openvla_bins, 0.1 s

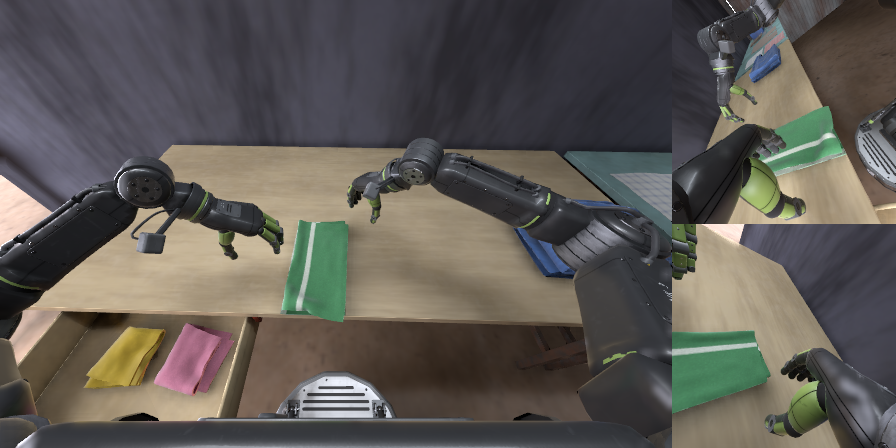R 73 -35 595, 0 66 75, -63 -58 51, 63, tips 15 10 125, 21 87 126, 4 89 125, -13 93 122, -27 93 108. L -176 59 487, 1 65 76, -98 16 -13, 76, tips 15 -1 125, 21 -92 126, 4 -92 125, -13 -93 122, -28 -93 108. Base. Head 0 49. Camera 1358, 0 -66 -75

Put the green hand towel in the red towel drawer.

121 130 129 128 118 117 200 128 128 128 128 128 128 128 128 128 128 128 128 128 128 128 135 131 129 128 131 131 201 128 128 128 128 128 128 128 128 128 128 128 128 128 128 128 128 128 128 128 128
